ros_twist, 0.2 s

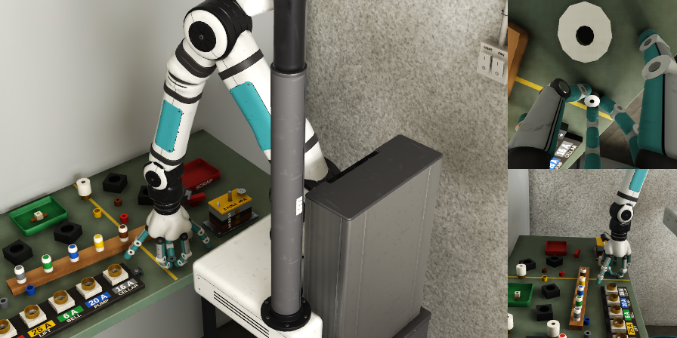R 403 82 14, 0 0 -100, -86 51 0, 19, tips 0 -17 146, 90 -29 145, 10 14 146, -10 15 146, -100 -33 140. Base. Camera -748 928 1250, 59 -57 -57, -70 -71 -1

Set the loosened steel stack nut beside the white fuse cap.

twist: {linear: {x: 0.001, y: 0.001, z: 0.005}, angular: {x: 0.00, y: 0.00, z: 0.00}}
gripper: {position: 0.021}
thumb: {thumb_x: 0.000, thumb_y: -0.010, thumb_z: 0.000}
index: {index_x: 0.000, index_y: 0.000, index_z: 0.000}
middle: {middle_x: 0.007, middle_y: 0.008, middle_z: 0.007}
ring: {ring_x: 0.000, ring_y: 0.000, ring_z: 0.000}
little: {little_x: 0.000, little_y: 0.000, little_z: 0.000}
cmd_vel: {linear: {x: 0.000, y: 0.000}, angular: {z: 0.00}}
